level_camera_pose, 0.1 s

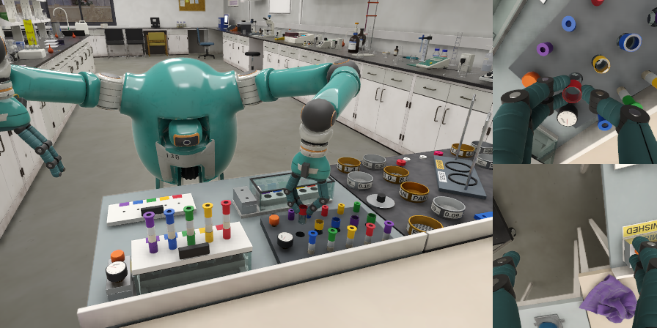R -456 290 603, 0 100 -1, 99 0 15, 126, tips 0 -75 146, 12 74 147, -12 74 147. L 144 434 698, -5 100 2, 85 5 -52, 10, tips 0 14 145, 12 -13 146, -12 -14 146. Camera 527, 0 41 91, 100 -1 0
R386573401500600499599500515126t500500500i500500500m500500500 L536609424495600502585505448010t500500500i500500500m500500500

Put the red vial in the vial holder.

L540603435495600503585505448000t500492497i500506498m500505498
